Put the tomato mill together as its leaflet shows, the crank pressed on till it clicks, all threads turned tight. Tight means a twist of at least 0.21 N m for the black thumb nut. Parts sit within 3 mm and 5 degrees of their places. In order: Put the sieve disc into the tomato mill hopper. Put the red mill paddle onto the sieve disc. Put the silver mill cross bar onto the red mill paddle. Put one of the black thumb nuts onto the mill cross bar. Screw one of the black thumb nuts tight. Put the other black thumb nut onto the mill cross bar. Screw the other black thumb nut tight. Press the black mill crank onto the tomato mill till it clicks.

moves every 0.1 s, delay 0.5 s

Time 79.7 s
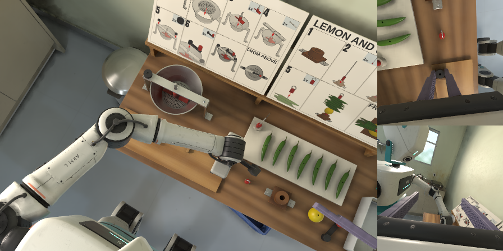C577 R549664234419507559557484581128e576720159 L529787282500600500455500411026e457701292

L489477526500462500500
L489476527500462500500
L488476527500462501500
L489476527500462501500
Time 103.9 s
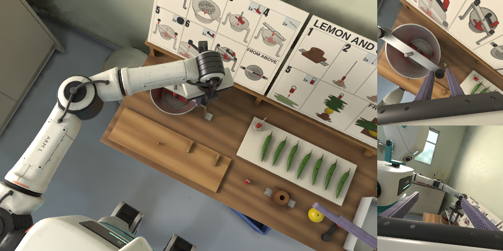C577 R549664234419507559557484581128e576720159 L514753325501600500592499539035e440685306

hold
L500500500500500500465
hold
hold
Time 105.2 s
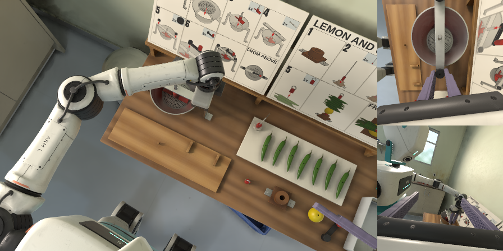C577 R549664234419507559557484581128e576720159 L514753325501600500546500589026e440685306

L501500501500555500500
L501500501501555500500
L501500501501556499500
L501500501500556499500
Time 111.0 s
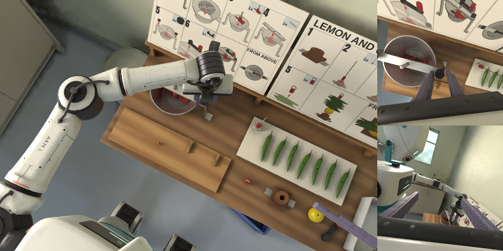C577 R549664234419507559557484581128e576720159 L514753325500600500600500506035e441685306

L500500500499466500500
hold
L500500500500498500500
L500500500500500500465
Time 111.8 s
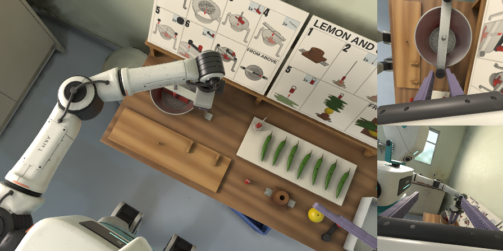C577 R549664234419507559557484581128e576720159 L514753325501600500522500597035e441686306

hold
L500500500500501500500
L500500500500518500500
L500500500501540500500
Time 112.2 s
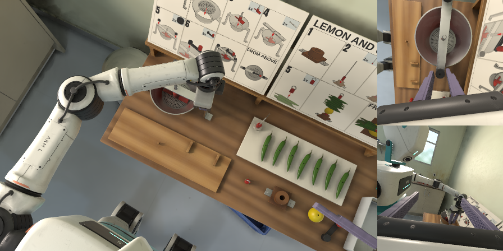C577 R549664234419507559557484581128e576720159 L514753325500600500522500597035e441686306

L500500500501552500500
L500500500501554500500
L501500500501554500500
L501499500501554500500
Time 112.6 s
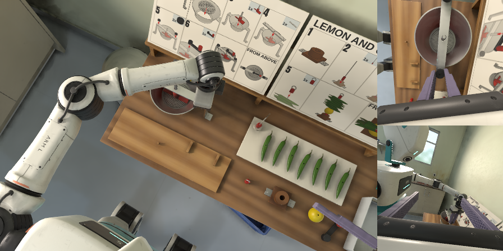C577 R549664234419507559557484581128e576720159 L514753325500600500526500596025e441686306

L501499500501554500500
L501499500500554499500
L501499500500554499500
L501499500500554499500
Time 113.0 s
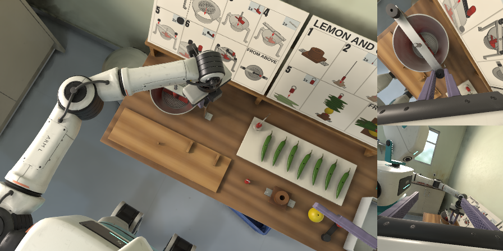C577 R549664234419507559557484581128e576720159 L514753325500600500586500551025e441685306

L501499500500555499500
L501499500500555499500
L501499500500554499500
L501499500500554499500
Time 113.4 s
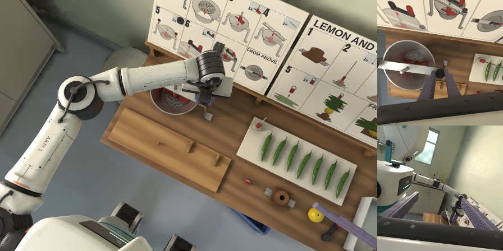C577 R549664234419507559557484581128e576720159 L513753325500600500596500472025e441685306

L501499500500554499500
L502499500500554500500
L502499500500554500500
L501499499500554499500
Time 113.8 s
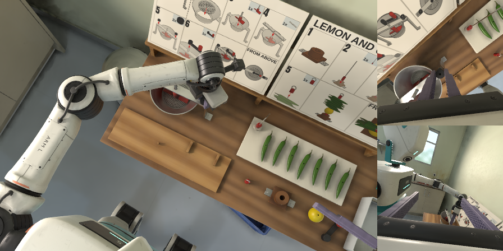C577 R549664234419507559557484581128e576720159 L513753325500600500535500406025e441685306

L501499499500554499500
L501499499500554500500
L501499499500554500500
L501499499500554500500
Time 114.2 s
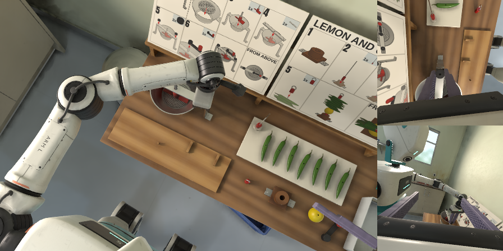C577 R549664234419507559557484581128e576720159 L513753325500600500464500407025e441685306

L501499499500547500500
L501499499500538500500
L501499499500533500500
L501499499500532500500
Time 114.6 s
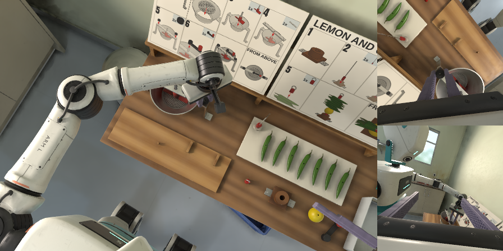C577 R549664234419507559557484581128e576720159 L513753325500600500407500462025e440685306

L501499499500532500500
L501499499500532500500
L501499499500522500500
L501499500500510500500
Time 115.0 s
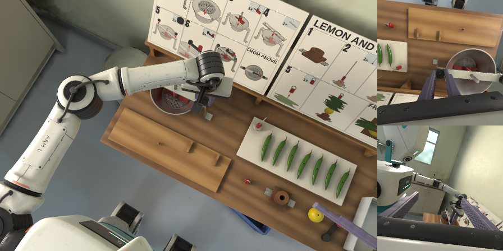C577 R549664234419507559557484581128e576720159 L514753325500600500404500527025e440685306

hold
hold
L501499499500502499517
hold
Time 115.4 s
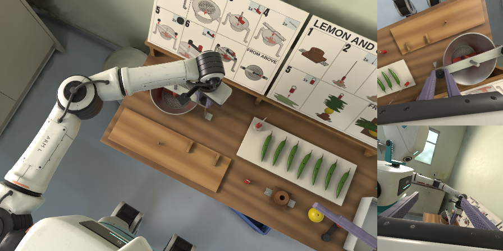C577 R549664234419507559557484581128e576720159 L514753325500600500425500566025e441685306

hold
hold
hold
hold
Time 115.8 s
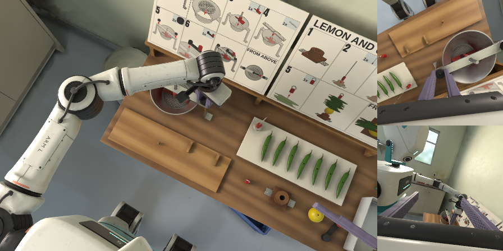C577 R549664234419507559557484581128e576720159 L514753325500600500427500568025e441685306

hold
hold
R505507501498500498460 L500500501500477500500
R512516503496500495460 L500500501500453500500
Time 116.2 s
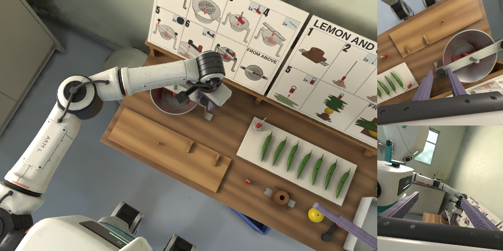C577 R549664234419507559557484581128e576720159 L514753325501600500428501569042e441685306

R520527506493500492460 L500500500500445500500
R526537507491500489500 L500500499500445500500
R530542508489501487460 L500500500499445500500
R532544508488501486460e509472488 L500500500499445500500
R533545508488500486467e509466485 L500500500500445500500
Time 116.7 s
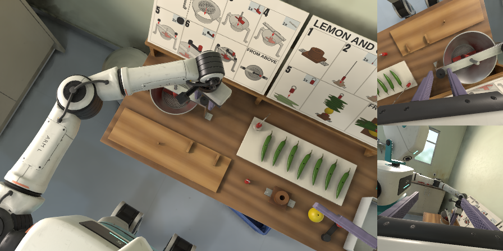C577 R551666234419510558557485581128e577719159 L514753325501600500413501550042e440685306

R533545507488500486500e508470493 L500500500500445500500
R533545505489501487500e506477498 L500500500500445500500
R533545503490501487500e504486502 L500500500499445500500
R532546500490501487500e503490503 L500500499500445500500
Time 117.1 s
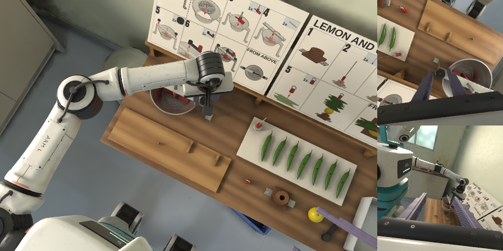C577 R562683237423531555554487583063e580711156 L514753325501600500405501469042e441685306

R530546498490501488500e502496505 L500500499500445500500
R529547495491501489500 L500500500500446500500
R528547493492501490500 L500500501500445499500
R526547489493501492500 L500500500500445500500
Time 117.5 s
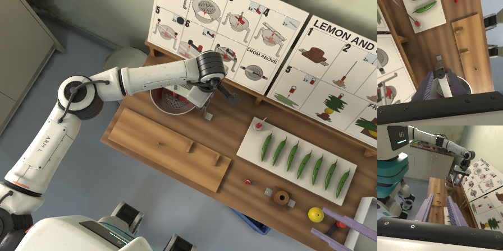C577 R575700240430552549552491585040e582702155 L514753325500600500451501413042e441685306

R524546486494500492500 L500500500500445500500
R522546484495500493500 L500500500500445500500
R521546482495500494500 L499499500500449500500
R520546482495501494500 L499492500500468500500
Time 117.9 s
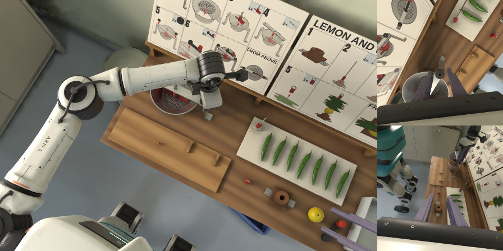C577 R588721238440570540551494586040e584700157 L514753325500600500531500405042e441685306

R519546483495501494500 L500482500500489500500
R517544484496500494500 L499472500500498500500
R514543487496500495500 L497467500500498500500
R509542491496500495500 L488469502500493500500
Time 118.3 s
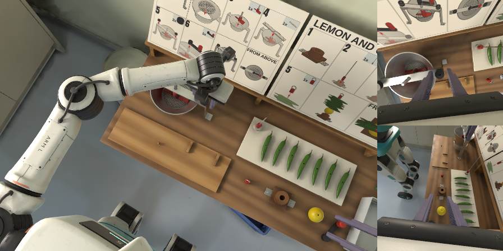C577 R599741232449579533551497586040e583702157 L514753325500600500591500460042e441685306

R505540495496500496500 L477475503500486500500
R503531497497500496500 L465483504499478500500
R502521499 L456490505499472500500
R500511500499500498500 L451494505499469500500e451494511
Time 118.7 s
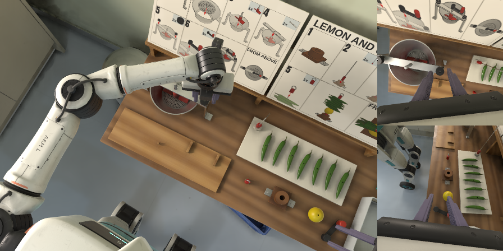C577 R607761225455585528551498586040e582705156 L514746325500600500599500488042e440682306

L449495505499468501500e450495507
L448494506499467501500
L448494506499466501500
L448494506499466501500
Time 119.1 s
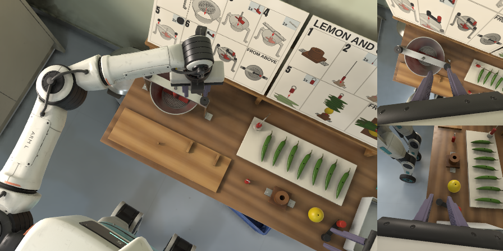C577 R610778222460589523551500586040e581710157 L504734326501600501600499508042e430676310

L448495506499467501500
L448495506499467501500
L448494506499467501500
L449494506499467500500
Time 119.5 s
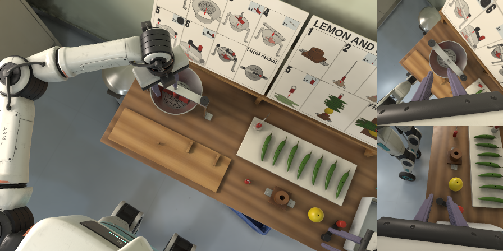C577 R610781222462589523551500586040e580711157 L482732329501600501584499554042e408675314

L449494506500467500500
L448494506500467501500
L451495505499469501500
L467497503499479501500
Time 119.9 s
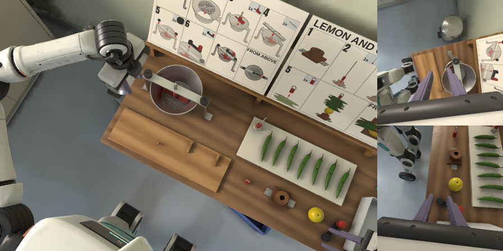C577 R610781222462589523551500586040e580711157 L459729331501600501547499588042e388675311

L484498502499490501500
L492499501500495501500
L492499501500495500500
L492499501500495500500
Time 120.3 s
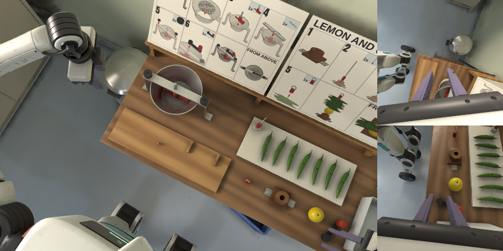C577 R610781222462589523551500586040e580711157 L436726334501600501497499600042e369676304

L492499501500495501500e495493496
L492499501500495501500e493483493
L492499501500495500500e492480491
L494500501500495500500e495476491
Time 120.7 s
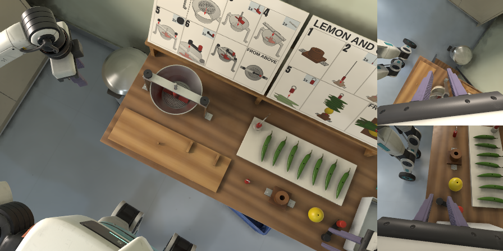C577 R610781222462589523551500586040e580711157 L426725335500600500475500597042e362677300

L494499501500495500500e497471490
L491498501500494500500e496469487
L487499501500492500500e497466484
L485499502500492500500e497474486
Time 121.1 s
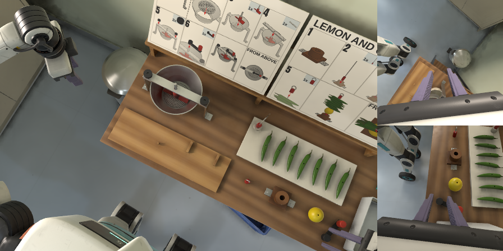C577 R610781222462589523551500586040e580710157 L423725336500600500468500595042e360674298

L489498502500495500500e498488492
L495500501499498500500
hold
hold
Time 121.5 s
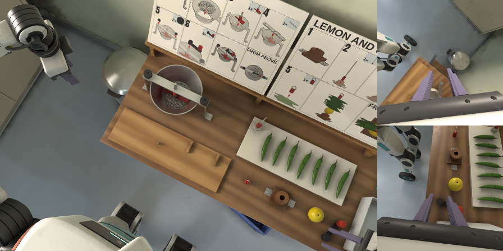C577 R610781222462589523551500586040e580711157 L420724336500600500460500592042e358662293

hold
hold
R502506499500501500500
R503512499
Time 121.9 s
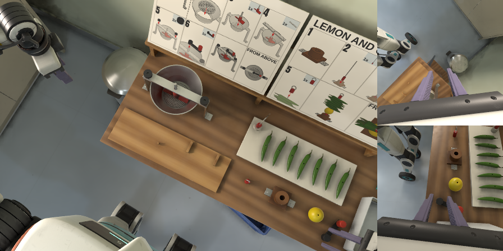C577 R610781222462589523551500586040e580711157 L415724337501600500453500588042e357655289

R502515499500501501500
R500513500
R500508500
hold
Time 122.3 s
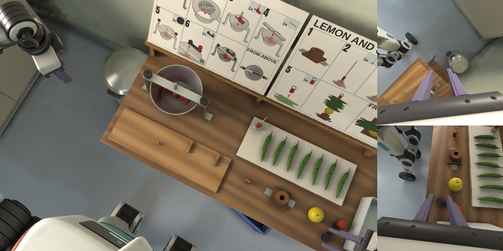C577 R610781222462590523551500586040e580711157 L415724337500600500453501588042e357655289

hold
R500500500500500499460
hold
R500500500500500500500
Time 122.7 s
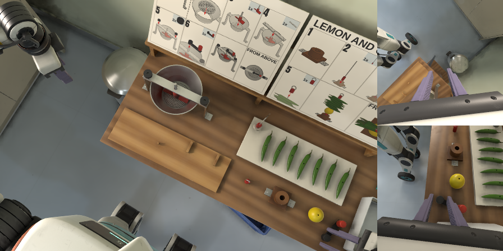C577 R611787221461589523552500585040e580713159 L415724337500600500453501588042e357655289

hold
hold
hold
hold
hold
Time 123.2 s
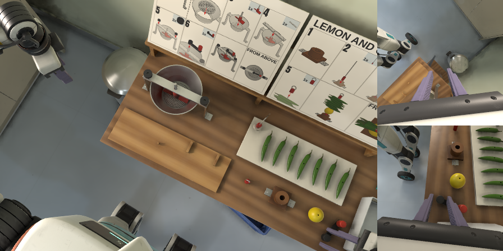C577 R611787221462589523552500585040e580713159 L415724337500600500453501588042e357655289

R500491500
R499481501
R494473506500502500500
R487468511500505501500
R481464517500507501500
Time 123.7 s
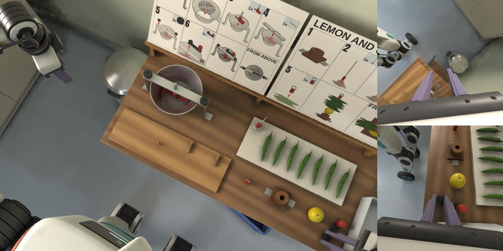C577 R611787221462589523552500585022e580713159 L415724337500600500453501588042e357655289

R476462522501509501500
R474461524501510500500
R473460525500510501500
R474460526500510501500
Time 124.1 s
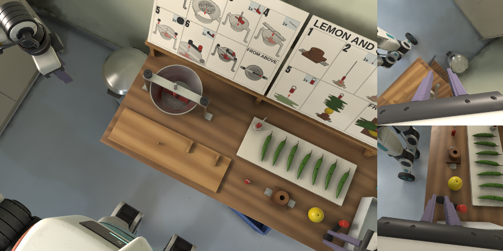C577 R610780223462590524553500585022e580710157 L415724337500600500453501588042e357655289

R474461525501510501500
R472463526501510501500
R470466528501510501500
R467472531500511500500
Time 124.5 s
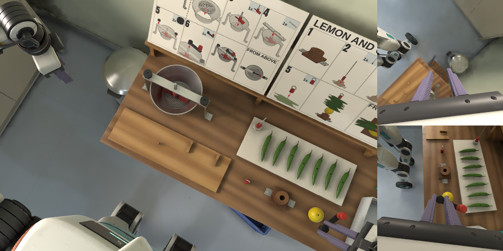C577 R600764231466590528564500577022e581703150 L415724337500600499453501588042e357655289

R465477532500511500500
R464483534501511501500
R463488534501511501500
R462494535500511500500
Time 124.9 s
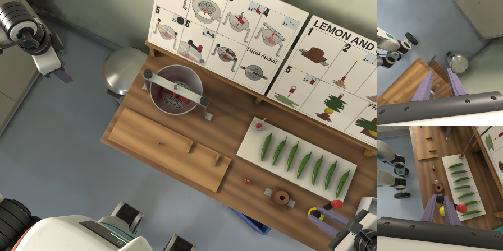C577 R588747243470589533575500566022e582700151 L415724337500600500453501588042e357655290

R461497536500510500500
R461499536501510501500
R461500535501510501500
R461500535501510500500
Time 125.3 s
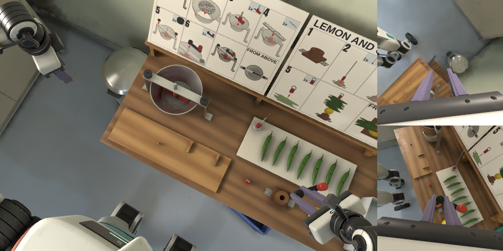C577 R573736257476589538585500553022e583704162 L415724337500600500453500588042e357655289

R461500536500510500500
R461499536500510500500e481507550
R461500535501510500500
R461500534501510500500
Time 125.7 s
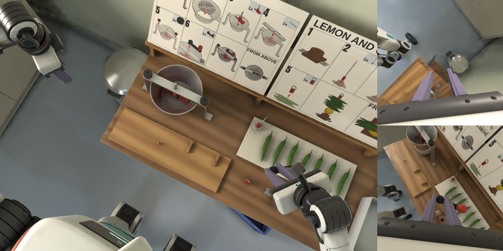C577 R556735273483590541592500539022e583710180 L415724337500600500453500588042e357655289

R461499535501510500500
R461499535501510500500
R461500535500510500500
R462500535501510500500
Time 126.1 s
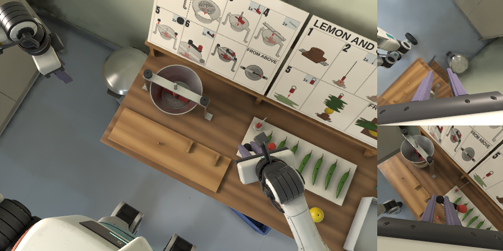C577 R539735288489590543597500524022e576713202 L415724337500600500453500588042e357655289

R462500535501510500500
R461500534501510501500e458492532
R461500534501510501500e459485529
R464501532501509500500e463479525
